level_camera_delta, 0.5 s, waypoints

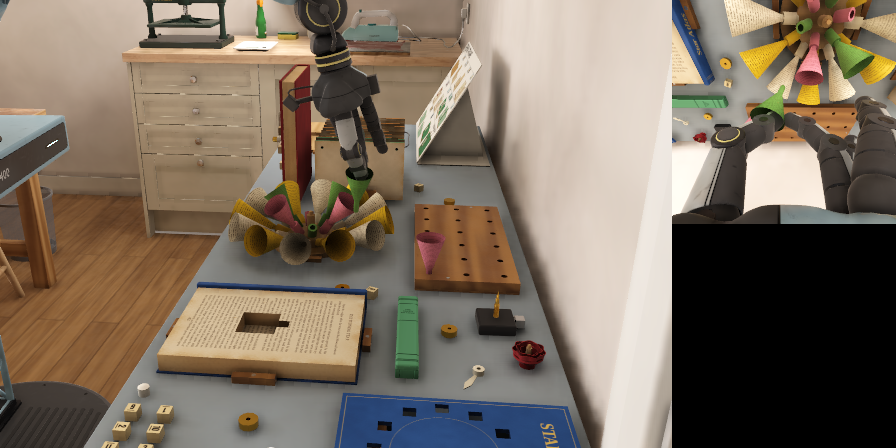R 42 374 1171, 25 97 -2, 14 -2 99, 0, tips 0 -12 176, 30 100 174, 0 8 178, -30 103 173. Base. Camera 1379, 0 38 92, 100 0 0

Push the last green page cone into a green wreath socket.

R427544497537534515500t500508497i500499500m500488495r500504497 B500500500
